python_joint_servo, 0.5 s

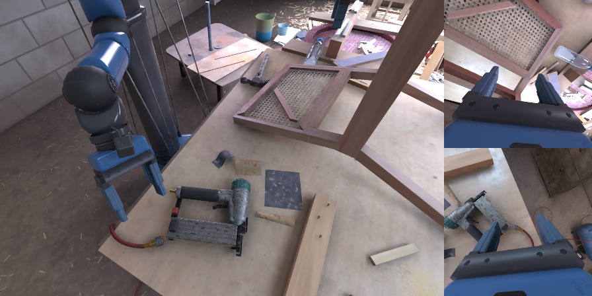R joints 48 -8 111 7 -72 142, 378 -509 244, 43 -31 -85, -24 -94 23, 77. L joints 13 26 87 0 -112 -1, 571 333 325, 2 1 -100, -22 98 0, 79. Torso joints 820. Camera 629 -611 647, -33 56 -76, 88 47 -3
right.servo_j([0.838, -0.143, 1.935, 0.116, -1.249, 2.483])
right.gripper.move(0.077)
left.servo_j([0.231, 0.460, 1.524, -0.003, -1.960, -0.009])
left.gripper.move(0.079)
torso.move(0.820)

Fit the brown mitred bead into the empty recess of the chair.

right.servo_j([1.009, 0.077, 1.543, 0.304, -1.440, 1.890])
right.gripper.move(0.044)
left.servo_j([0.021, 0.286, 1.619, -0.010, -1.790, 0.995])
left.gripper.move(0.046)
